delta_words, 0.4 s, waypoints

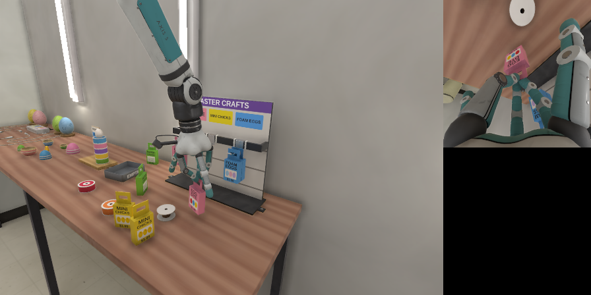R -60 273 586, 12 99 10, 74 -16 65, 0, tips 0 -6 146, 99 -32 140, 7 7 148, -5 6 149, -99 -32 140. Base. Camera 422, 1 29 96, 100 -4 0

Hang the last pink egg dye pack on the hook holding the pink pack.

R left 53 up 37 away 71 tipnear 2 ccw 6 tipleft 2t500512493i496502503m491489492r510486490l507503504
